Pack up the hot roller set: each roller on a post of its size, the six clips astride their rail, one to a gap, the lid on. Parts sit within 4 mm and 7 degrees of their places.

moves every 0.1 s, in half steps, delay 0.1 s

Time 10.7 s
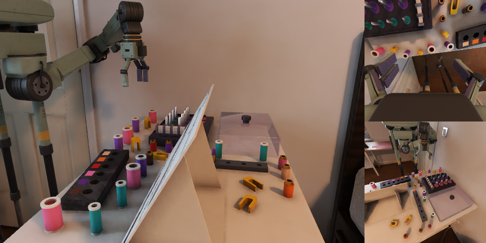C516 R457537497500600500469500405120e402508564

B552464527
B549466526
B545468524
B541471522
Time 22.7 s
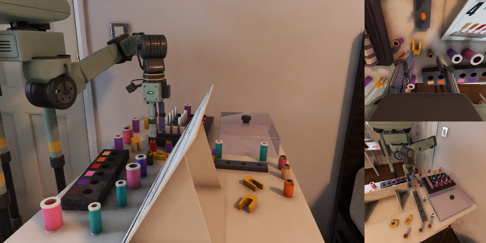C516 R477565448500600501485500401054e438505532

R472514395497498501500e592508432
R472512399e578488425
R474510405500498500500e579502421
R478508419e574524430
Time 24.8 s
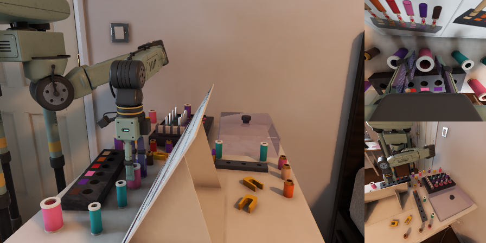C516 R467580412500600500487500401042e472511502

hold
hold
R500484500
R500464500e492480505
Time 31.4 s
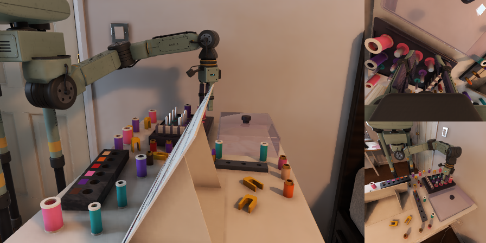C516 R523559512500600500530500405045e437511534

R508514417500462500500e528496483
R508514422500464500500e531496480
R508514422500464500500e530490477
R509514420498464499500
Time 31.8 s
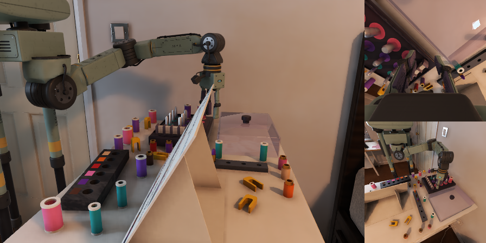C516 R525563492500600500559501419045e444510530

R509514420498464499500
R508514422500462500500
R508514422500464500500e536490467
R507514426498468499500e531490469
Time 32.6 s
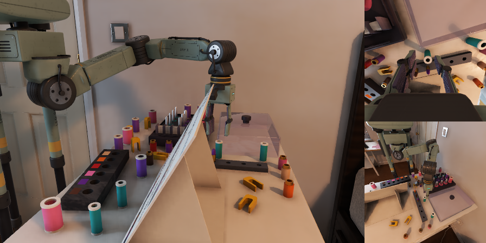C516 R528569460500600500591501458045e459507517

hold
R501500498
hold
hold
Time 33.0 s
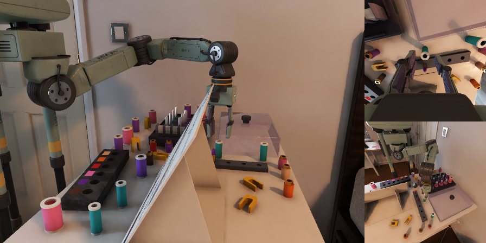C516 R529569457499600500592501461045e460507516

hold
R500512500499498497500
R498524499
R498538499
R500544500e506518502
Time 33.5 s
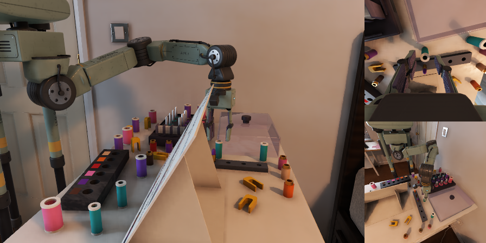C516 R528573457501600500592499462045e460509517

R500536500e504510500
R500520500500500500471
R500510500
hold
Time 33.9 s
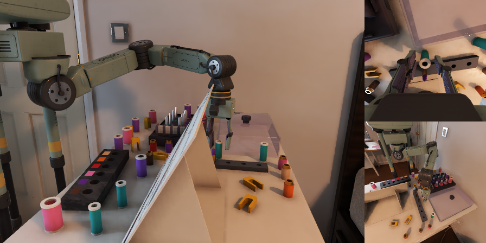C516 R528579457501600500592499462043e461511517

hold
hold
hold
hold
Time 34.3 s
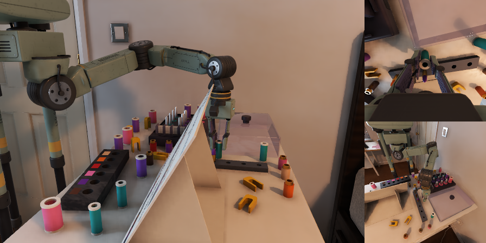C516 R528580457501600500592499462022e461512517

hold
hold
R500484500500500500492
R500464500
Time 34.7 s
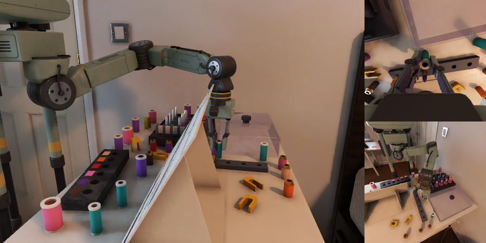C516 R528580457501600500592499462022e460512517

R499436502
R498414506
R492402521e485478505
R484408541500502500500e474484518
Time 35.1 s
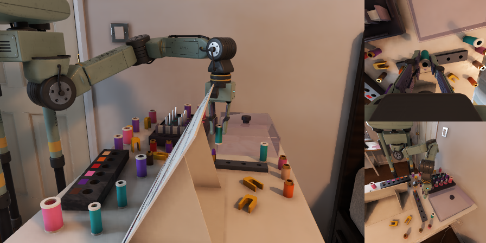C516 R528563459501600500592499462022e459507517

R472438567e457488533
R464466589501502503500e442492544
R460486600e434500550
R461496603499502502500e429506550
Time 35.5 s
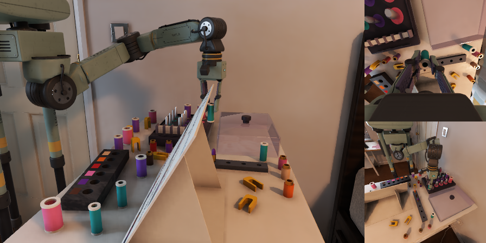C516 R523552472501600500592499461022e449504524

R459502602e429510546
R458502604502502501500e429512541
R458500604502502501500e429506535
R458500604e427496528
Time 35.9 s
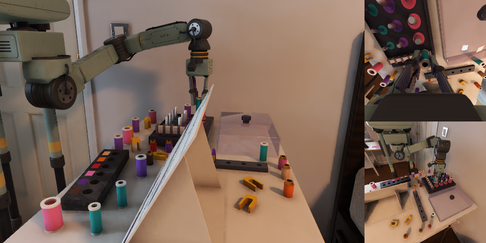C516 R513551497501600500591499459022e434506534

R458500604500502500500e431498523
R460500600e439508520
R461502603502502501500e444512517
R461502601502502501500e447512514
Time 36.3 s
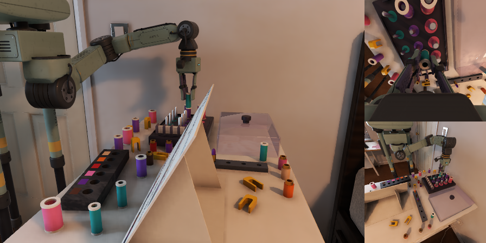C516 R503551520501600499591499458022e418507540

R460500598e453512512
R460500598502502501500e458510510
R467500580e468506505
R474500563e480504503
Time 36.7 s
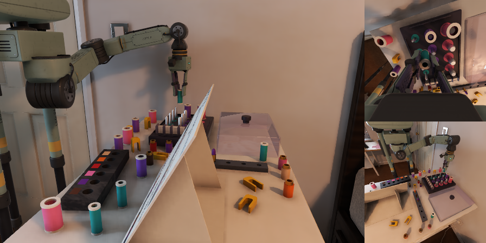C516 R495551542500600500590499456022e407510543

R483500545e487502501
R490498526500502500500e493500502
R496500511
hold
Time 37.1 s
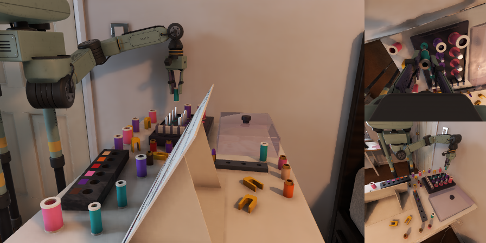C516 R492551550500600500590500456022e404510543

hold
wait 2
R500506500500498500500
R498516499
R496532499
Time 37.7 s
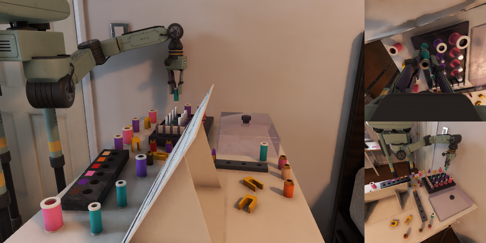C516 R491552550500600500590500456022e403511544

R498544499
R500550500
R501552498e494520504
R500546500
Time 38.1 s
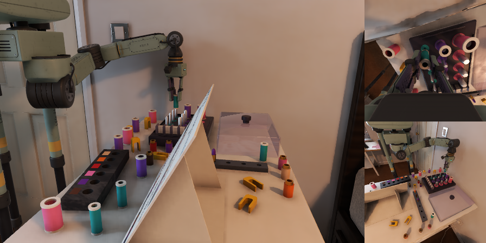C516 R491561550500600500590500456022e402516545

R500534500
R500522500
R500514500500500500511
R500506500
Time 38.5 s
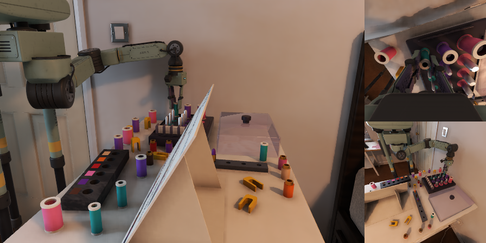C516 R491569550500600500590500456022e401519546

R500502500
hold
hold
hold
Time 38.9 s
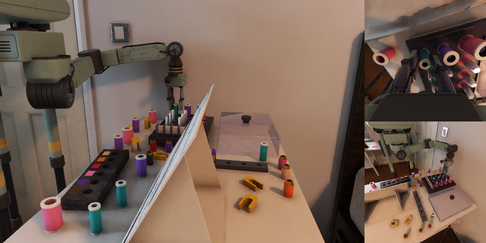C516 R491570550500600500590500456033e401520546

hold
R500486500
R500468500
R501440496e505468493
R508422490500498500500e512456490
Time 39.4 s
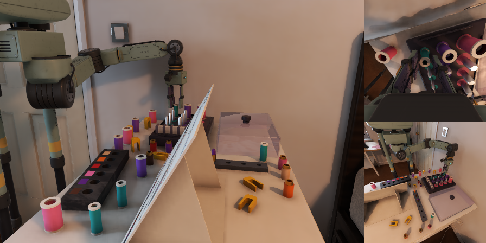C516 R491566550500600500590500456033e401518545

R525426467500496500500e528458487
R544444442500494500512e548466486
R556470425500494500500e559476486
R560490420500494500500e563486486
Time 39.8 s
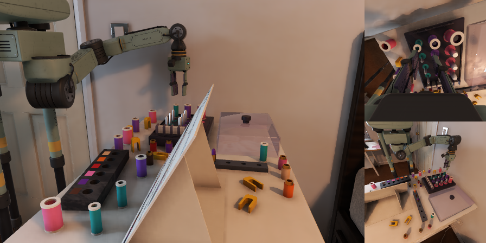C516 R496551543501600500591499459034e408509543

R563500415500492500500e567490483
R563500413500492500500e568490479
R563500413500494500500e569490475
R564500415500494500500e571492471
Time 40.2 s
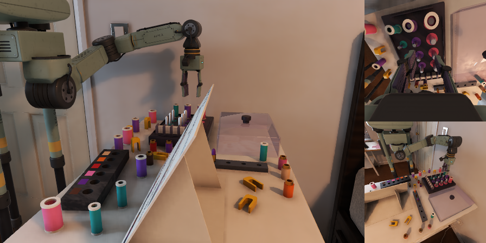C516 R510550524500600500593500464045e422506539

R562500417498492499500e572494468
R563500415498492499500e572496463
R563500415501494498500e571496459
R562500417501494498500e571496454
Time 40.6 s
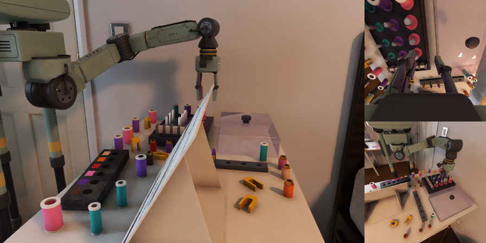C516 R524550505500600500595500469045e439505531

R564500415500494500500e569498447
R561502418500494500500e569500443
R563500415499492497500e568502438
R562500417501492498500e564502432
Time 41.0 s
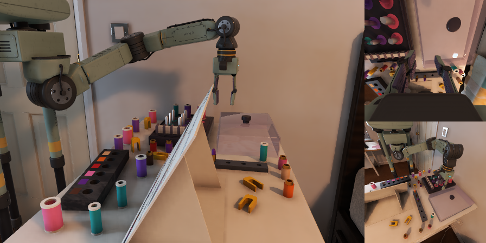C516 R538550487499600500596501474045e455504519

R563500415501494498500e565504424
R564502415501494498500e564506417
R563508419501494498500e558512415
R560520420499492497500e554518416
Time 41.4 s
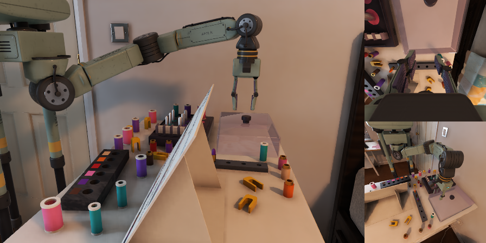C516 R551550468499600500598501479045e470505502

R548546437499492497500e538528440
R537568454501494498500e529536458
R520570476501496498500e516534487
R509562488501496498500e507528503
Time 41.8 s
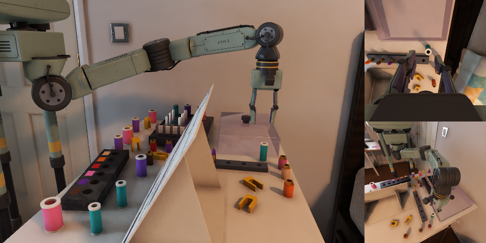C516 R562559454499600500599501484045e480511487

R503544497
R502528501498498499500
hold
R499502502
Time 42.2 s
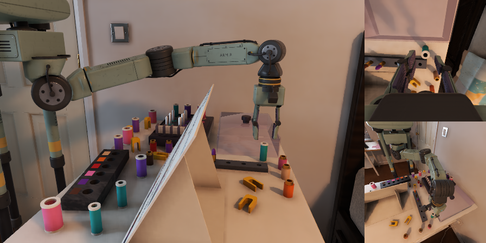C516 R563569452500600500599500487045e481516487

hold
hold
hold
R502512501
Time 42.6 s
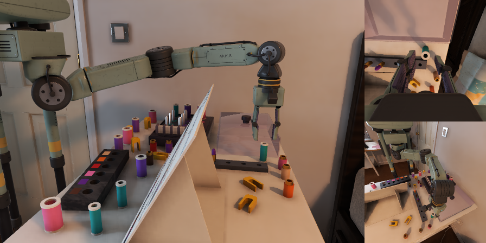C516 R563569452500600500599500487045e481516488

R502524501502500501500
R502538501
R500544500
R500536500
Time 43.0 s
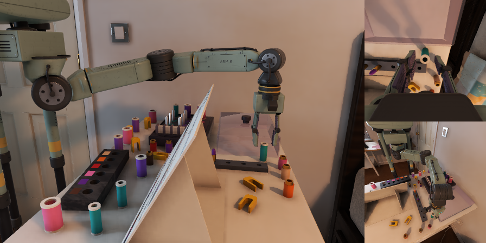C516 R564576452500600501599500487045e481519488

R500522500500500500471
R500508500
R500502500
hold
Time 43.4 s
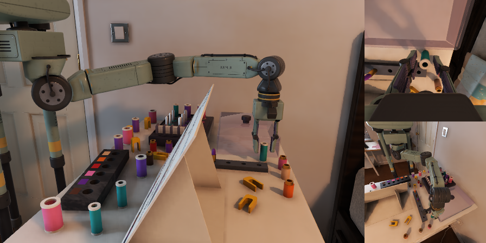C516 R564580452500600501599501487035e481522488

hold
hold
R500486500
R500464500e495476496
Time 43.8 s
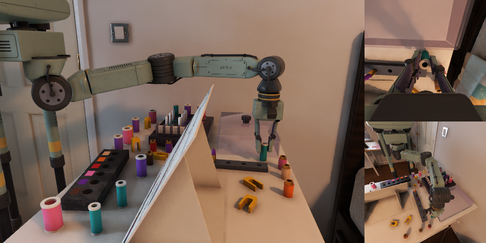C516 R564580452499600501599501487022e481522488

R497434501500500500490e491462495
R493410506e492456493
R481402521500502500500e483452511
R467410537e473452532
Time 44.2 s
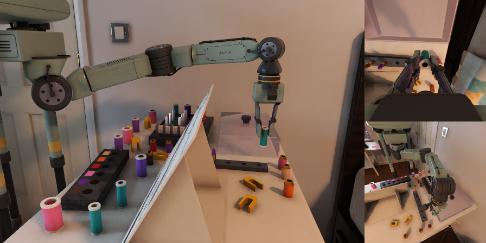C516 R563564453500600500599500487022e480515487

R450434558e459462563
R436464572499502502500e446476584
R428484582e437482592
R426496583e430488589
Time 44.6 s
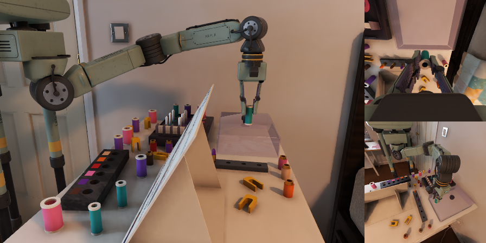C516 R551551467501600501599499485022e471506501

R426502583499502502500e428492582
R427502584e427496575
R427502584e425500568
R426500583e423500561
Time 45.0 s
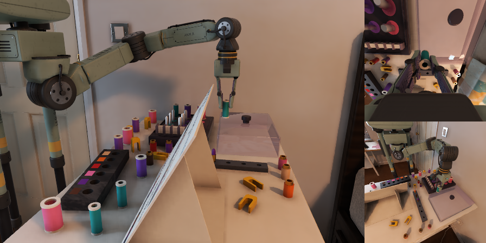C516 R537551483501600501599499484022e455504519

R425502585499502502500e417500556
R425502585
R426500583499502502500
R426502583
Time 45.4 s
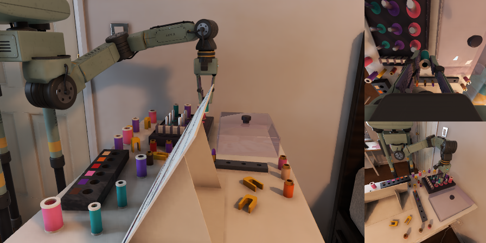C516 R520551501501600500599499483022e436504532

R425502585501502503500e415504532
R427502585e415502525
R428500582499502502500e419508521
R433500575e425510516
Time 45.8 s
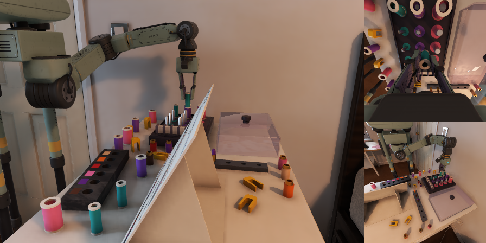C516 R502551522500600501598500482022e417505540

R443500564e438508511
R454500553e450506507
R467500537
R481500521
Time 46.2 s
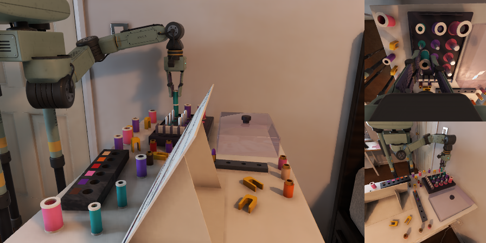C516 R491551534500600500598500481022e403507542

R492500510
hold
hold
R500500500500502500500
hold
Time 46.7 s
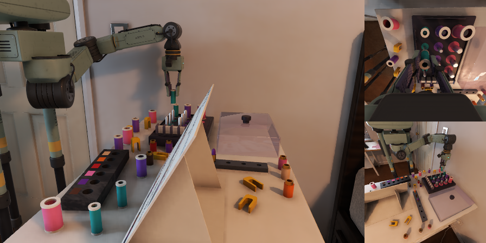C516 R488551537500600500598500481022e400508543

hold
R499508497
R499518497
R499532497
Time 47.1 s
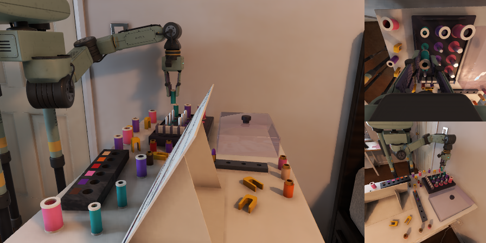C516 R488551537500600500598500480022e400508543

R499544497
R500550500
R500552500e496518505
R501546498
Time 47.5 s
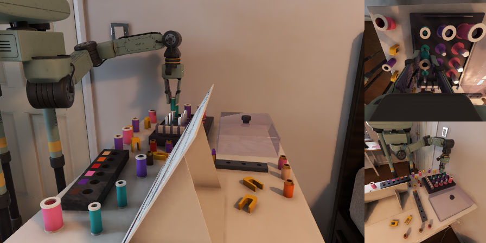C516 R488561536500600500598500480022e399513544

R500534500
R500524500500500500500
R501514498500500500514
R501506498
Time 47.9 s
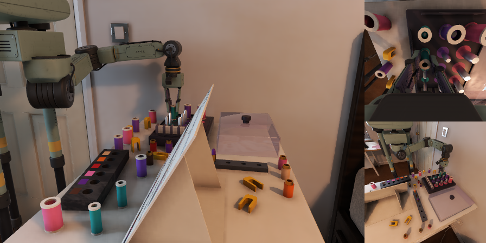C516 R488569536500600501598500480022e399516545

R500502500
hold
hold
R500500500
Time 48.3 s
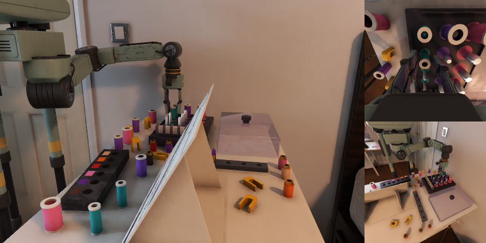C516 R488570536500600500598500480036e399517545

hold
R500498500
R500486500
R500468500
R501440498
R508422490e515458489
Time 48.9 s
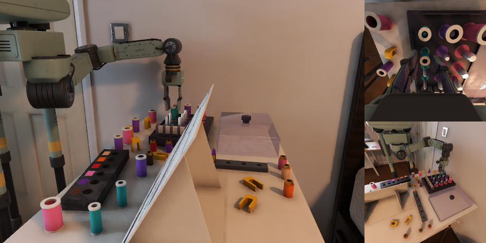C516 R488565536500600500598500480036e399515545

R534444466496502505500e547466488
R563484441491506507514e582486488
R576508430488508508500
R578512425486508508500
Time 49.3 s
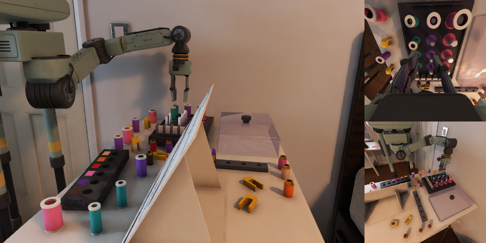C516 R498555527496600496597503477037e409509542

R573514425486506508500
R574516423487506506500e592514473
R571516420487508506500e588512467
R566514418487508506500e584516464
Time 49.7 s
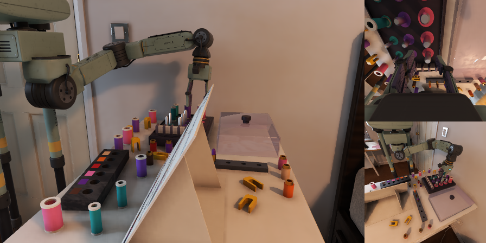C516 R514558510489598486596506472050e431512537

R563514415487508506500e581520460
R561516412487506506500e579522455
R555516412487506506500e572520452
R550516408486506503500e565520452
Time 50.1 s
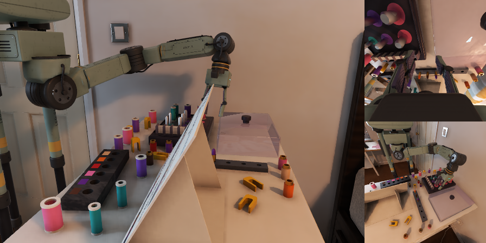C516 R528562491483596477594509466050e450516528

R545516404486506503500e562524451
R540516402485508505500e559522446
R533514401485508505500
R530516398486506503500
